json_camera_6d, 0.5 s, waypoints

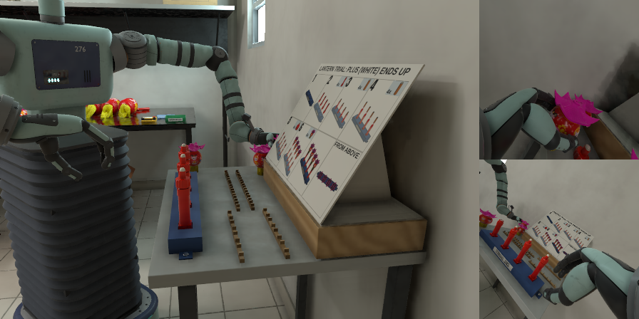R -226 11 506, 26 76 60, 86 -47 22, 30, tips 13 18 105, 18 60 105, 4 61 105. L 149 -39 1108, 31 50 -81, -95 9 -30, 50, tips 13 -7 104, 18 -71 105, 3 -70 105. Base. Camera 1107, 0 -96 -28
{"right": {"position": [-0.226, 0.011, 0.506], "rotation": [-0.448, -0.456, 0.769, 0.856, -0.469, 0.220], "gripper": 0.030, "thumb": [0.013, 0.018, 0.105], "index": [0.018, 0.060, 0.105], "middle": [0.004, 0.061, 0.105]}, "left": {"position": [0.149, -0.039, 1.108], "rotation": [0.075, -0.864, -0.498, -0.949, 0.092, -0.303], "gripper": 0.050, "thumb": [0.013, -0.007, 0.104], "index": [0.018, -0.071, 0.105], "middle": [0.003, -0.070, 0.105]}, "base": [0.000, 0.000, 0.000]}

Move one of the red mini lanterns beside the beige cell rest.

{"right": {"position": [-0.226, 0.010, 0.506], "rotation": [-0.448, -0.456, 0.769, 0.856, -0.468, 0.221], "gripper": 0.031, "thumb": [0.013, 0.017, 0.105], "index": [0.018, 0.060, 0.105], "middle": [0.004, 0.060, 0.105]}, "left": {"position": [0.000, -0.038, 1.071], "rotation": [0.074, -0.865, -0.497, -0.949, 0.092, -0.301], "gripper": 0.036, "thumb": [0.013, -0.019, 0.103], "index": [0.017, -0.063, 0.105], "middle": [0.003, -0.066, 0.104]}, "base": [0.000, 0.000, 0.000]}
